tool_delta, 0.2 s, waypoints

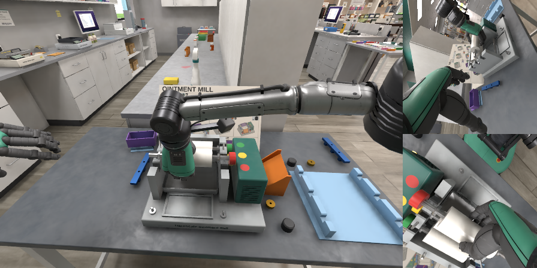R -34 343 372, 5 57 82, -1 82 -57, 42, tips 15 18 124, 20 75 125, 4 75 125, -12 76 122, -27 73 109. L -385 277 281, 6 86 50, -93 23 -28, 96, tips 15 12 123, 21 -106 124, 4 -106 125, -13 -107 122, -28 -104 102. Base. Head 3 30. Camera 1340, 0 58 82, 100 0 0

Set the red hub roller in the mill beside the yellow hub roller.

R501511496500501500485t502552475i500469490m501483495r500491498l501497500 L501500499t500500500i500500500m500500500 B500500500
